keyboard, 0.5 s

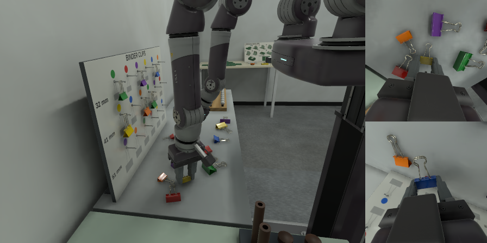R 3 358 815, -49 83 26, 22 41 -88, 50. L -13 403 514, -8 98 16, 90 0 45, 31. Base. Camera 425, -2 39 92, 100 5 0

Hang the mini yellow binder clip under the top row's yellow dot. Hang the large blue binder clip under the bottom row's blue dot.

R> a9 f1 w39 i27 q36 l5 x10 L> a8 r85 w59 i11 q10 j10 x31
